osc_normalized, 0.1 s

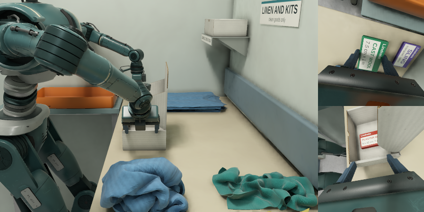R 389 -118 82, 2 67 -74, 100 -1 1, 90. L 359 446 51, 1 0 -100, -1 100 0, 63. Base. Camera 410 -1098 455, 4 96 -28, 100 -4 0

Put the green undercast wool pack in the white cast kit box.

[0.000, 0.000, 0.000, 0.000, 0.000, 0.000, -0.63, -0.011, -0.154, 0.049, 0.001, 0.005, -0.007, -0.11, 0.000, 0.000, 0.000]
